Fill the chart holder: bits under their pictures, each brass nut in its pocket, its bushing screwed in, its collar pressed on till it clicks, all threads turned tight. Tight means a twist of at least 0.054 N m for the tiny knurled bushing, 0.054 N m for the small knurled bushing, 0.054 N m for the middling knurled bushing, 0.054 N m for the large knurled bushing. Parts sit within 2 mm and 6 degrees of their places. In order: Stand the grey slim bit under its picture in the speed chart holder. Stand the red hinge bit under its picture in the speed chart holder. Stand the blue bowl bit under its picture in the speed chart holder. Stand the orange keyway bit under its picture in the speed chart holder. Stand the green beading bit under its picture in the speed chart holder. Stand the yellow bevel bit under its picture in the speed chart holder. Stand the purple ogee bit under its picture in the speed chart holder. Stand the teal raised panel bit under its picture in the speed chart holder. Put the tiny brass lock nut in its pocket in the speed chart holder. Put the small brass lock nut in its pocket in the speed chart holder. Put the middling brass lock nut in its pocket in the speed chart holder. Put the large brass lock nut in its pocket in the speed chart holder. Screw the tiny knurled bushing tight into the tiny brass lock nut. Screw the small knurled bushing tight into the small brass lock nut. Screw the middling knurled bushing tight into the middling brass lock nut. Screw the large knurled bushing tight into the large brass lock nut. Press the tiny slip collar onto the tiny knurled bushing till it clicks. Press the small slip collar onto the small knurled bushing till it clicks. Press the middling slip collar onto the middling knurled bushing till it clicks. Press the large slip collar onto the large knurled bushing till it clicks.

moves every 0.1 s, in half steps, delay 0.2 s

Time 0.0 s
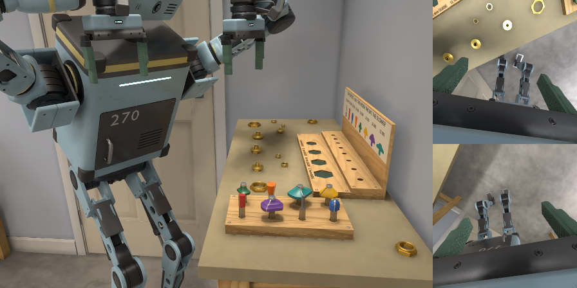C520 R446527435500600500427500431110e384495394 L515531479499600500427499431110e548495546

hold
B501499501
B503496503
B506492506
B509488509
B512484511
B515481514
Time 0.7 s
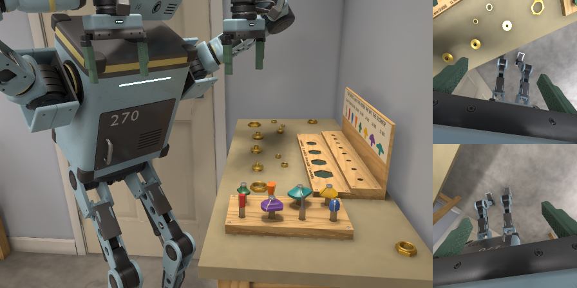C520 R447527434500600500428500431110e385495392 L515531478499600500428499431110e547495546

B517478517
B520475519
B522471521
B524469523
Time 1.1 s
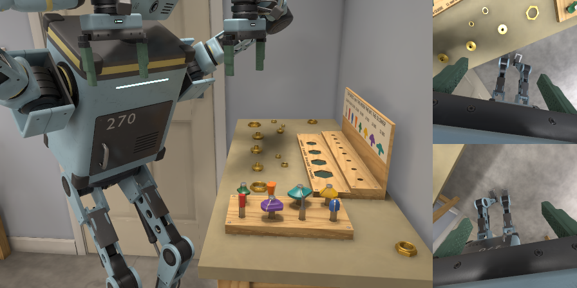C520 R448527427500600500430500428110e389495381 L515531473499600500430499428110e545495541

B526467525
B527466526
B528464527
B529463528
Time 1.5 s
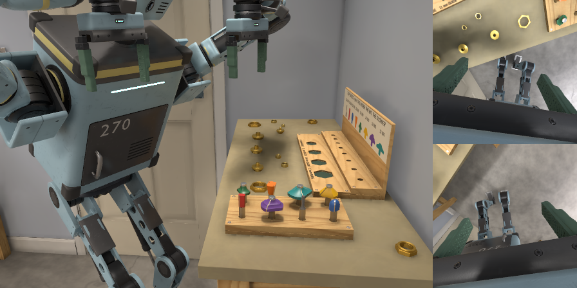C520 R453527411500600500436500423110e397495362 L516531462499600500436499423110e541495533

B530462529
B530462529
B530462529
B530463528
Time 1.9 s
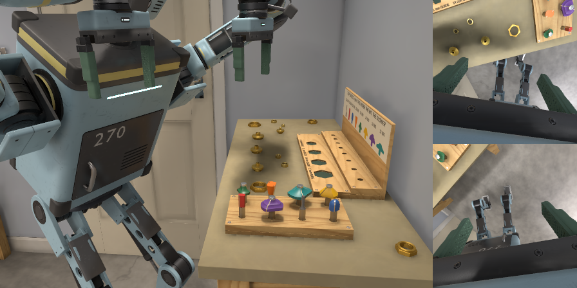C520 R460527394500600500443500418110e408495341 L519531451499600500443499418110e537495523

B529464527
B528465526
B526466526
B525468524
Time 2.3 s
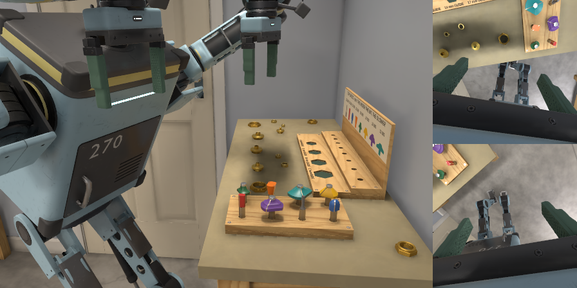C520 R467527380500600500449500414110e421495321 L522531441499600500449499414110e534495513

B523471522
B520474519
B518477517
B515480515
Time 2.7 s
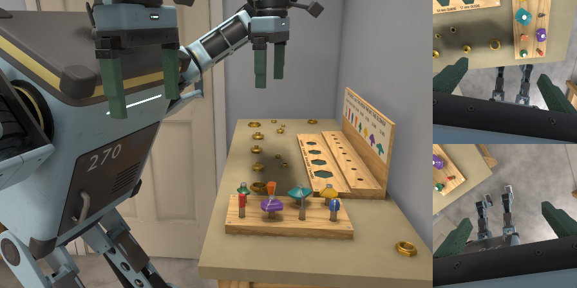C520 R476527365500600500456500410110e434495304 L525531430499600500455499410110e532495504

B513484513
B510487510
B507491507
B504495504
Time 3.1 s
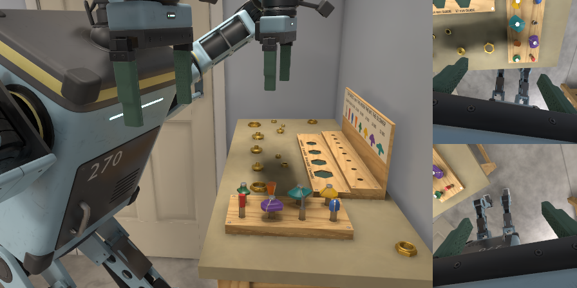C520 R482527356500600500461500408110e442495294 L528531423499600500460499408110e532495498

hold
hold
R496500484 L502500489499488496500
R492500459 L506502474499476491500
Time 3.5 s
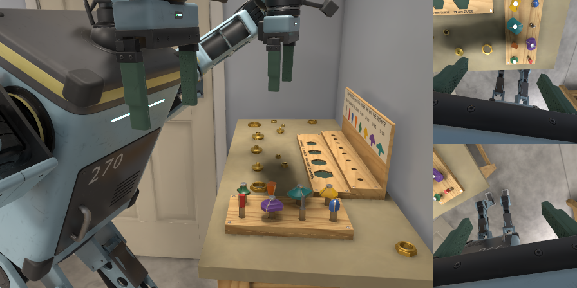C520 R484527354500600500462500408110e445495291 L529531422499600500462499408110e531495496

R487500431 L506506464497470490500
R484500416e440534462 L508510463497468490460
R481500412e438534465 L507516465499468488460
R482500417e442534470 L507522465498468487460
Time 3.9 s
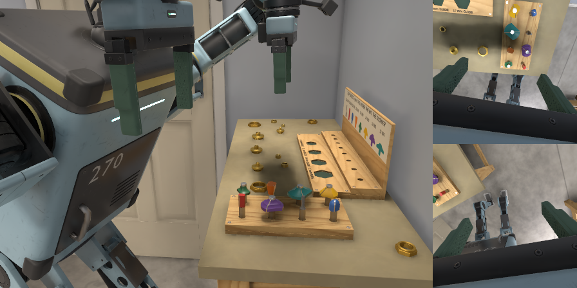C520 R483527346500600501462500408110e440499287 L530532417504600499475500403110e531493493

R487500433 L508532467498468487460e506498464
R490500455497500500500 L507540468501468487460e514512461
R496500478 L507550468502468489460
L507560468502470489471
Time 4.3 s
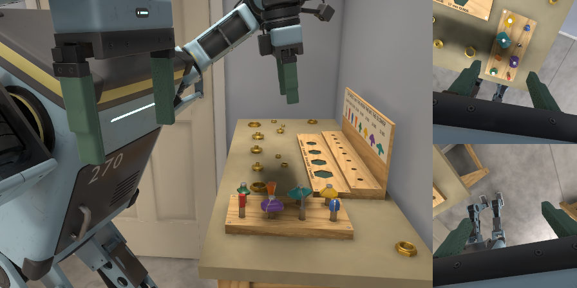C520 R479527329500600501462501408110e428506280 L532536411512599499497500400073e532491486

L507574468502470489500
L506588471500472490500
L504594475500476490500e512524452
L505596479503478490500e510526446
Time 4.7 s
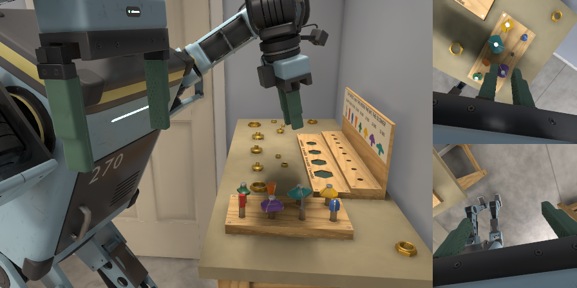C520 R478527325500600500462500408110e426507280 L533547404520598505520501402022e534494475

L505596479503478493500e512532447
L503592480503480493500e511536450
L505572489501486494500e507528465
L508548497e507522485
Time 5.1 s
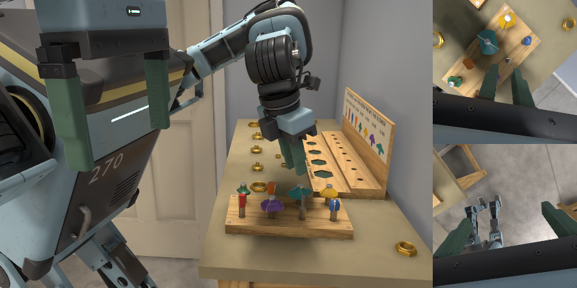C520 R478527325500600500462500408110e426507280 L534568398525596511538501408022e537500464

L506522501
L501508502500500500500
L500500500
R500500500
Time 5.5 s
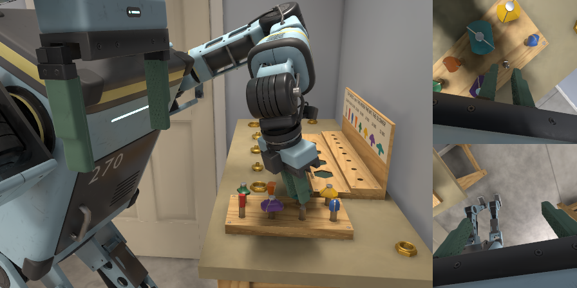C520 R478527325500600500462500408110e426507280 L535582396527595514546500411022e538505459

L500502500
L506520501
L511538502
L512542503
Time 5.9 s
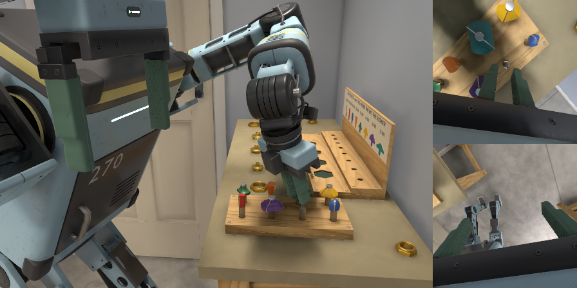C520 R478527325500600500462500408110e426507280 L535582396527595514546500411022e538505459

L509536506
L505520504
L501508502
hold
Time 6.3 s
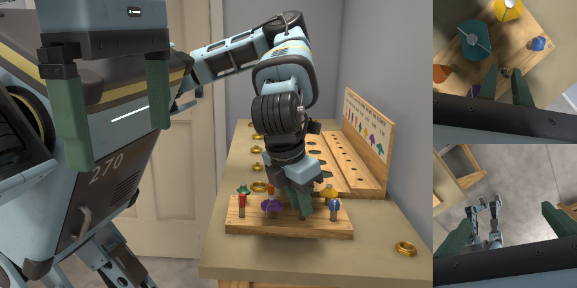C520 R478527325500600500462500408110e426507280 L538590397527595514546500411022e540510459

hold
L500498500499500498478
hold
L500500500
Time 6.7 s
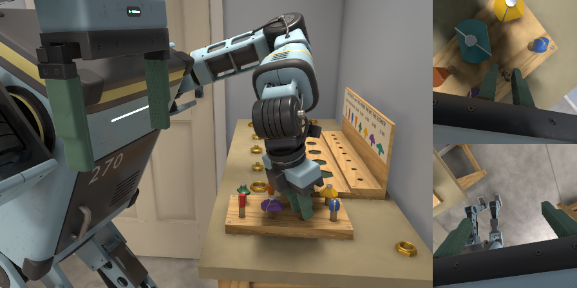C520 R478527325500600500462500408110e426507280 L538591397527595514546500411022e540510459

hold
L500498500
L500478500
L502454503
L507432517500502500500e491460531
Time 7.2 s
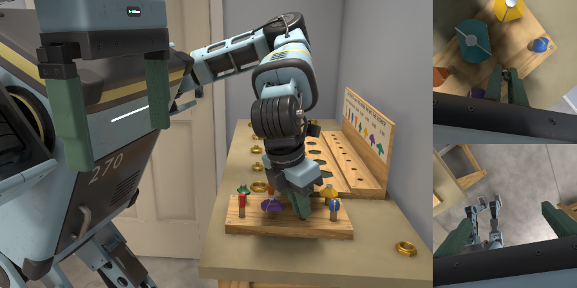C520 R478527325500600500462500408110e426507280 L538591397527595514546500411011e540510459

L516420536501504502500e490454554
L526426557501508502500e492464577
L534446574500510500500e494482595
L539470588500512500500e494496605
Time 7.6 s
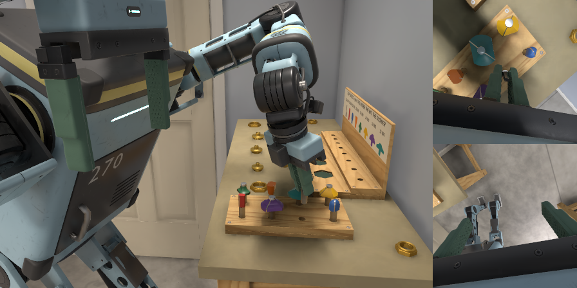C520 R478527325500600500462500408110e426507280 L539577401527595513545500411011e538503466

L542490596500512500500e491510607
L543500597501512502500e486518608
L543502597503514500500e480522606
L543500597502514499500e473526603
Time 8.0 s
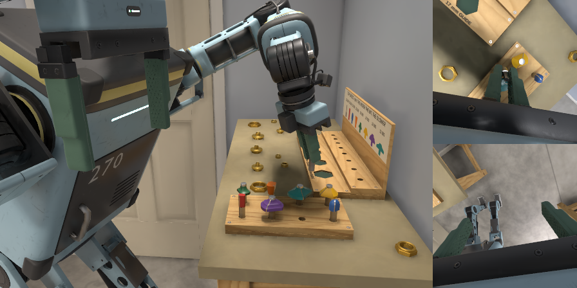C520 R478527325500600500462500408110e426507280 L546570416528595511538499407011e537502488

L542500596500512500500
L542500596500512500500e465548599
L543500597502514499500e461552590
L544502599502514499500
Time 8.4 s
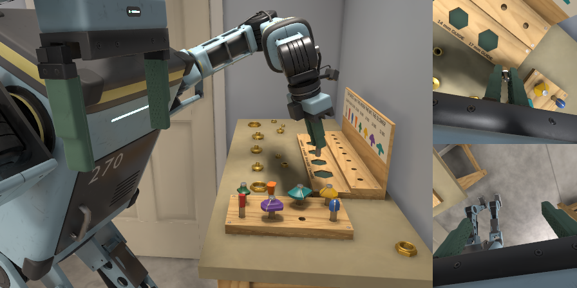C520 R478527325500600500462500408110e426507280 L557570439529595507527499404011e531508511

L543500597500512500500
L543500597501512502500
L540500597503514500500
L540500597502514499500
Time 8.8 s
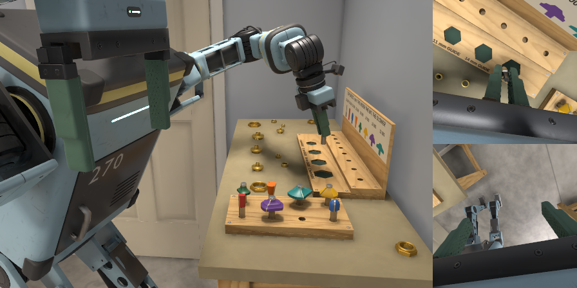C520 R478527325500600500462500408110e426507280 L566570460530595504518498402011e522518530

L543500597500514500500
L542502596500514500500
L542500596502514499500
L542500596502512499500
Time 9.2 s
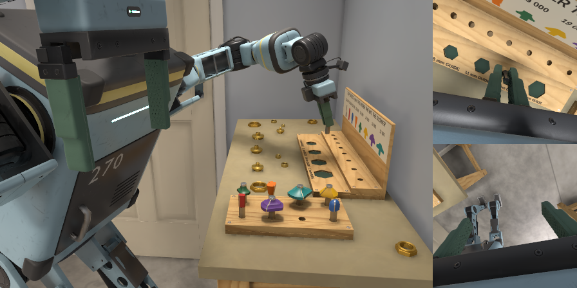C520 R478527325500600500462500408110e426507280 L576570481530595501507499400011e512527540

L542502596501512502500
L540506597500514500500
L539512592502514499500
L534536582502512499500
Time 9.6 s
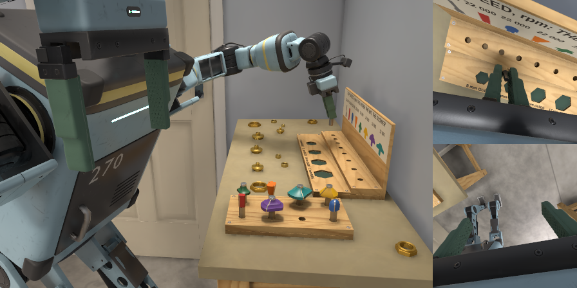C520 R478527325500600500462500408110e426507280 L585571502530595498498499400011e506531545

L529556565502510499500
L518560542
L507546520
L502524506500502500500
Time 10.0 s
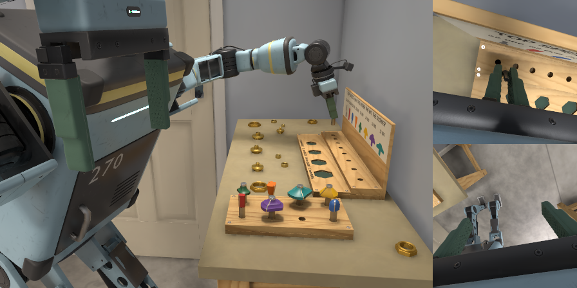C520 R478527325500600500462500408110e426507280 L592576518530595496489499401011e504533546

hold
L500500500500500500500
hold
hold
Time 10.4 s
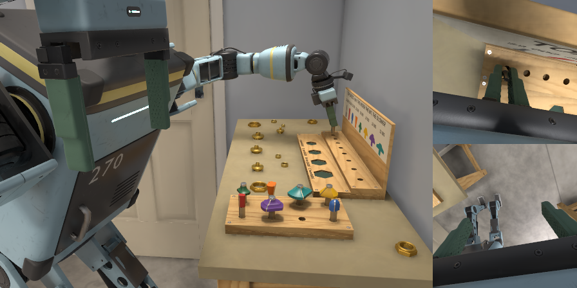C520 R478527325500600500462500408110e426507280 L594584522531595495487499401011e504534546

L500504497
L501508494500500497500
L501510494
L499510496
L499510496499500498500
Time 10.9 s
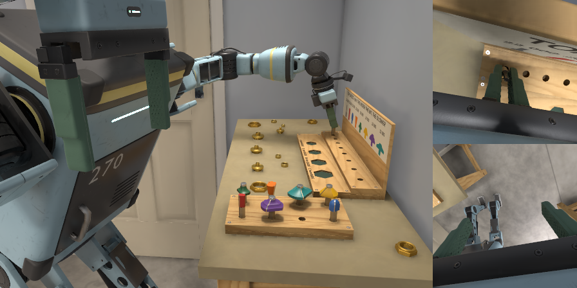C520 R478527325500600500462500408110e426507280 L594585521532595495487500401011e503534547

L499512496499500498500
L502516499
L500512500
L500510500
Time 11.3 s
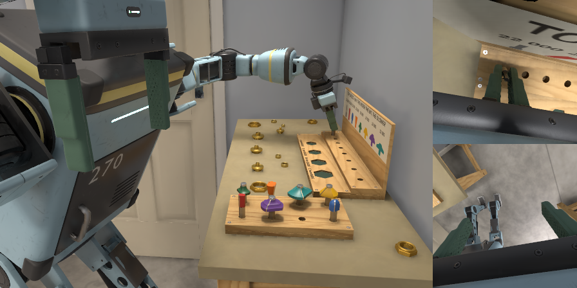C520 R478527325500600500462500408110e426507280 L594587521533594495488499401011e503535547

L500510500
hold
L500502500500500500510
L500500500500500500507
